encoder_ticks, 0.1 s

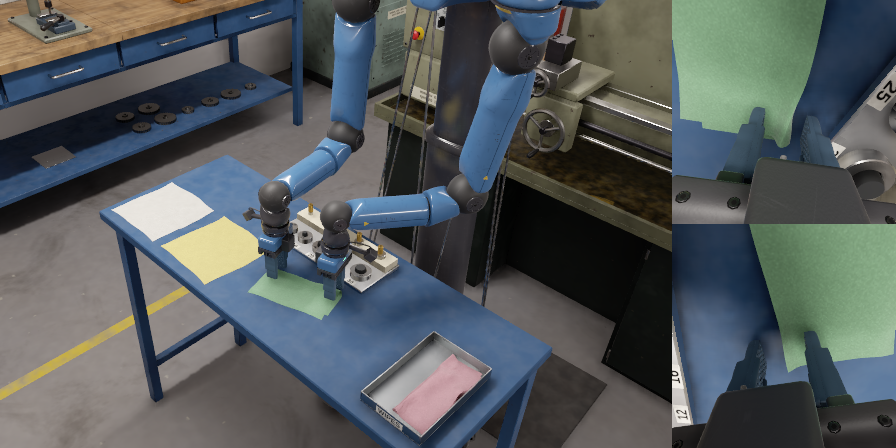R joints -8 -1 96 0 -94 -97, 456 -167 15, -1 0 -100, 97 26 -1, 38. L joints -35 4 91 -1 -93 -40, 420 -4 17, 0 0 -100, -97 -25 0, 36. Torso joints 796. Base. Camera 1381 792 1141, -62 -51 -59, -65 76 3
1956,2039,3137,2044,982,945,38,1648,2091,3080,2039,987,1590,36,796,0,0,2048

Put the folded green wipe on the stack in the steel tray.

1956,2040,3136,2043,987,945,26,1650,2094,3077,2040,986,1588,27,796,0,0,2048
